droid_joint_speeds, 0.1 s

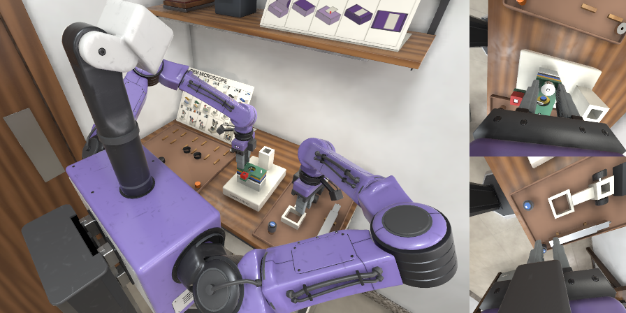R joints 130 43 51 115 -43 -84 -8, 450 -170 172, 0 0 -100, 100 0 0, 22. L joints 130 26 42 103 -39 -69 -1, 493 131 138, 1 -1 -100, 96 29 1, 35. Torso joints 824. Base. Camera -64 -403 812, 53 55 -64, 72 -69 0

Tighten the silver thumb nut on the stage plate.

[0.00, -0.01, 0.00, -0.01, 0.00, 0.00, 0.00, 0.76, -0.12, 0.14, 0.18, 0.02, -0.25, -0.16, -0.87, 0.62, 0.000, 0.000, 0.000, 0.00]
